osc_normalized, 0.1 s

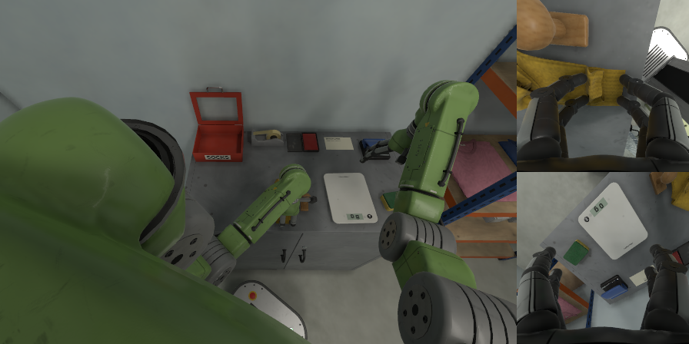R 634 -41 245, 0 0 -100, 0 100 0, 126, tips 18 -74 147, 18 74 147, -18 74 147, -18 -74 147. L 408 159 17, 1 0 -100, -80 -60 0, 44, tips 18 30 147, 18 -30 146, -18 -29 146, -18 30 147. Base. Head 38 57. Camera 89 43 810, 43 33 -84, 61 -79 0

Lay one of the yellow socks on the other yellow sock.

[0.000, 0.000, 0.000, 0.000, 0.000, 0.000, -1.00, 0.000, 0.000, 0.000, 0.000, 0.000, 0.000, 0.000, 0.000, 0.000, 0.000, 0.000, 0.000, 0.000, 0.000, 0.000, 0.000, 0.000, 0.000, 0.40, 0.000, -0.032, 0.000, 0.000, 0.033, -0.005, 0.000, 0.029, -0.002, 0.000, -0.030, -0.001, 0.000, 0.000, 0.000, 0.000, 0.000]
